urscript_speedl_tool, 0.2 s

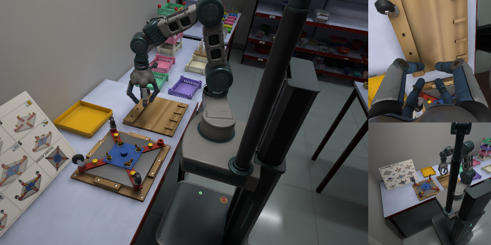R -129 637 918, 4 100 -2, 24 -3 -97, 42, tips 0 -30 157, 31 0 157, 0 31 158, -30 0 158. Base. Camera 754, 6 63 77, 100 -9 0

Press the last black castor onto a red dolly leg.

speedl(in_tool([0.050, -0.276, 0.006, -0.03, 0.03, -0.38]), a=5)
rq_move(188)
set_thumb([0.000, 0.000, 0.000])
set_index([0.000, 0.000, 0.000])
set_middle([0.000, 0.000, 0.000])
set_ring([0.000, 0.000, 0.000])
set_base([0.000, 0.000, 0.00])
